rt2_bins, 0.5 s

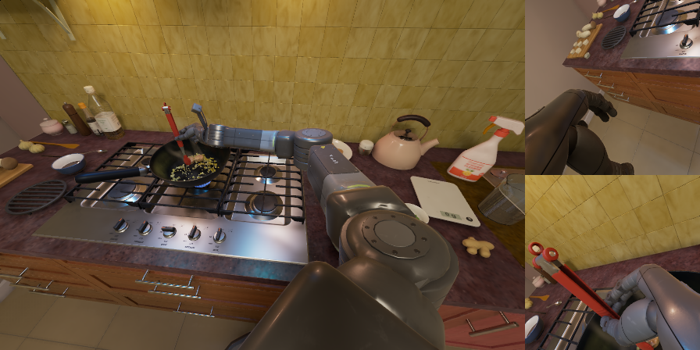R 733 -298 187, 67 64 -37, 67 -74 -6, 6, tips 15 35 124, 23 56 125, 7 57 124, -10 43 56, -22 42 51. L 383 292 224, 0 0 -100, -100 0 0, 68, tips 15 -5 125, 24 -88 125, 7 -89 126, -10 -41 66, -22 -39 59. Base. Head -46 42. Camera 50 -61 569, 52 -53 -67, -72 -70 0

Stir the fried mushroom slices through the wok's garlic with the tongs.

0 149 92 131 128 128 128 255 128 128 128 128 128 128 128 128 128 128 128 128 128 128 128 129 129 128 128 129 128 74 128 128 128 128 128 128 128 128 128 128 128 128 128 128 128 128 128 128 128 128
